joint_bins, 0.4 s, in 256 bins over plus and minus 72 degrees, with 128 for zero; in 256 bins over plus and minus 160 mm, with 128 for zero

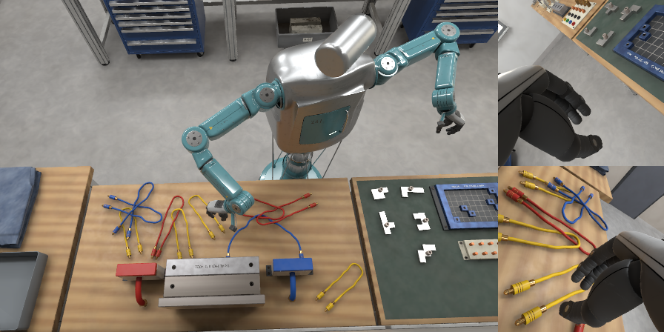R joints 64 77 -81 105 61 -106 160, 331 -525 127, 6 -5 -100, -63 -78 0, 29, tips 15 25 125, 21 68 126, 4 69 125. L joints 76 109 -80 141 52 -91 105, 274 504 238, -1 0 -100, -34 -94 0, 28, tips 15 -25 125, 21 -69 125, 4 -68 125. Torso joints 402. Base. Camera 760 -495 1354, -45 12 -89, 28 96 -2

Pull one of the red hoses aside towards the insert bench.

128 128 128 128 128 128 128 75 128 128 128 128 128 128 128 128 128 128 128 128 127 128 128 128 74 128 128 128 128 128 128 128 128 128 128 121 85 108
